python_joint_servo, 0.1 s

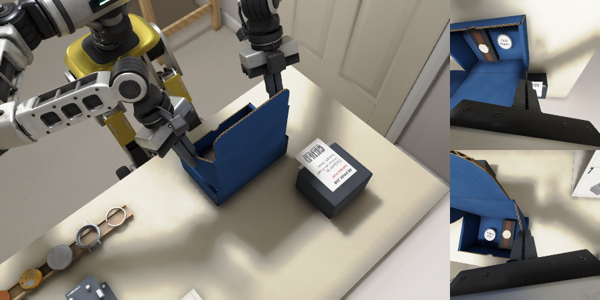R joints 95 35 -80 99 -103 83 46, 531 -99 1023, 43 14 -89, 31 -95 0, 2. L joints 95 40 -80 100 -102 82 43, 532 130 1023, 43 -14 -89, 31 95 0, 2. Torso joints 367. Camera 887 -253 1682, -43 28 -86, 63 77 -6
right.servo_j([1.663, 0.607, -1.402, 1.724, -1.800, 1.450, 0.803])
right.gripper.move(0.002)
left.servo_j([1.656, 0.692, -1.395, 1.750, -1.785, 1.438, 0.742])
left.gripper.move(0.002)
torso.move(0.367)

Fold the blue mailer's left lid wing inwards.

right.servo_j([1.683, 0.536, -1.423, 1.711, -1.852, 1.520, 1.030])
right.gripper.move(0.000)
left.servo_j([1.675, 0.622, -1.418, 1.748, -1.845, 1.507, 0.982])
left.gripper.move(0.000)
